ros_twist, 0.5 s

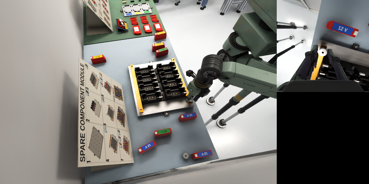R 493 168 927, 0 0 -100, 96 28 0, 30. Base. Camera 805 451 1596, -8 -48 -87, -98 19 -2

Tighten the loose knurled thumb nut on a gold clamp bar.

twist: {linear: {x: 0.000, y: 0.000, z: 0.001}, angular: {x: 0.00, y: 0.00, z: 1.36}}
gripper: {position: 0.020}
cmd_vel: {linear: {x: 0.000, y: 0.000}, angular: {z: 0.000}}
